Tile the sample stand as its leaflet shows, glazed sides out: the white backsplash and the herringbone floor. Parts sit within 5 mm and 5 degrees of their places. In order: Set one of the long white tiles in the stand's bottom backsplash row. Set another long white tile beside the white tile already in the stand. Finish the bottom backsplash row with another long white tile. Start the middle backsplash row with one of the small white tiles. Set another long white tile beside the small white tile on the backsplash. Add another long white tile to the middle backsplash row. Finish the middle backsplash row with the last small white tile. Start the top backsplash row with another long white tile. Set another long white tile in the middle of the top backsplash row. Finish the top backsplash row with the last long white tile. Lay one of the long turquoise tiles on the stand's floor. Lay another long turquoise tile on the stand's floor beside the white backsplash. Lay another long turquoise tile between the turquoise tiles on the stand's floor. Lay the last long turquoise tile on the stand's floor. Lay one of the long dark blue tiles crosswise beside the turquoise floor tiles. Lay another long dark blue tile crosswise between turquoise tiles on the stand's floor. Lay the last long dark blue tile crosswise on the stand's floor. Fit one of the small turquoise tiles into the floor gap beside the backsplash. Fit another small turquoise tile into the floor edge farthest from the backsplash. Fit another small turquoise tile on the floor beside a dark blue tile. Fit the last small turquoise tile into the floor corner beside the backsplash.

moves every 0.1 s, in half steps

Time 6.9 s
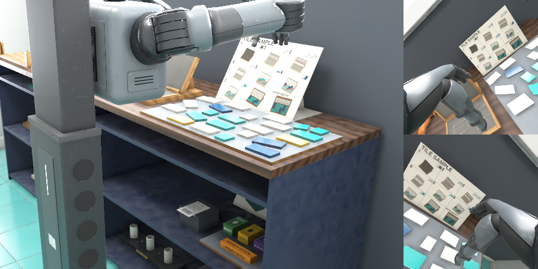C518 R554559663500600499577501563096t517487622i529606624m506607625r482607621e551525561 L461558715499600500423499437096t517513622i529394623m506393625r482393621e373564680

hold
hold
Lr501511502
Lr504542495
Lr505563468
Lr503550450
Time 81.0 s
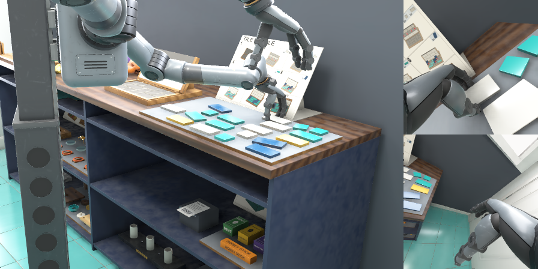C518 R541550517500600499596501528096t517487622i529606623m506607625r482607621e442505466 L566627669499600499423499436046t517485624i526422625m506423625r487459559e458583670

L498474504e502490512
L485454515503502499500t501489498r500499499e487492527
L459446533504506495500
L436452551506510492500
L425466562509514489500
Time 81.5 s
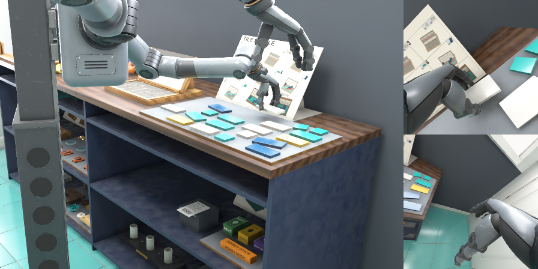C518 R541550517499600499596501528096t517487622i529606623m506607625r482607621e442505466 L558617675502600502421503439046t517485623i526422625m506423625r487458557e450583678

L418476568511516483500
L416482567512516481500
L417482565512514481500e378490550
L417482565512514481500e377480542
L419482566511512479500e378476528
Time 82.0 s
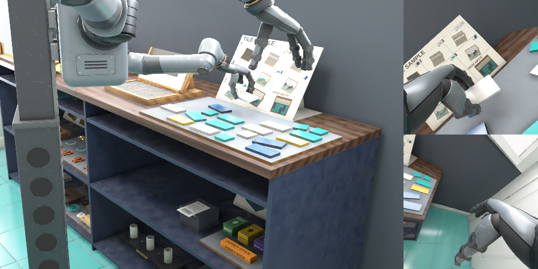C518 R541550517500600499596501528096t517487622i529606623m506607625r482607621e442505466 L536611694520597512415524452046t517485623i526422625m506423625r487458557e417582692

L416482567511508479500e377472516
L417482565510506480500
L419482566510506480500
L419484566511504479500
L416484567511500479500
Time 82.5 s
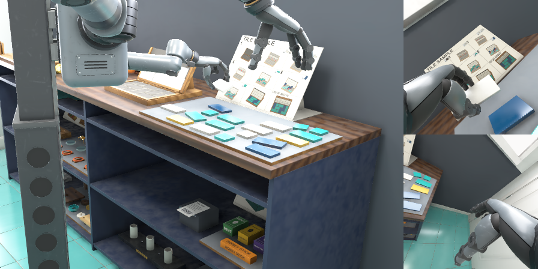C518 R541550517500600499596501528096t517487622i529606623m506607625r482607621e442505466 L515606712540589519419545462046t517485623i526423625m506423625r487458557e386575692

L417484565511498479500
L419486566511496479500
L420488569510494480500
L421490571510492480500
L423492572511490479500
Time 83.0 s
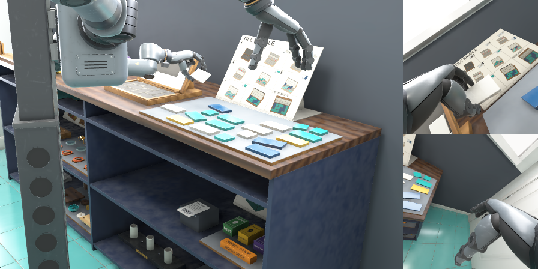C518 R541550517500600499596501528096t517487622i529606623m506607625r482607621e442505466 L495601729555579528430561464046t517485623i526423625m506423625r487458557e368578675

L425492573511488479500
L428492574511486479500
L428494574513486479500
L430496575514484482500
L432498576514480482500
